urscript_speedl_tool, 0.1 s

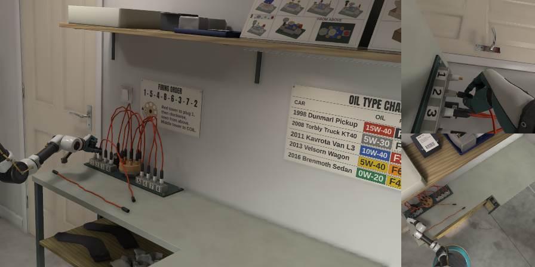R -489 696 2225, 74 47 48, -42 -23 88, 2, tips 12 35 123, 16 58 126, 6 45 63, -10 43 56, -22 42 51. Base. Camera 1595, 2 25 97, 100 -6 0

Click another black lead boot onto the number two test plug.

speedl(in_tool([0.000, 0.000, 0.000, 0.00, 0.00, 0.00]), a=5)
rq_move(254)
set_thumb([-0.010, -0.010, 0.012])
set_index([0.000, 0.000, 0.000])
set_middle([0.000, 0.000, 0.000])
set_ring([0.000, 0.000, 0.000])
set_little([0.000, 0.000, 0.000])
set_base([0.000, 0.000, 0.00])
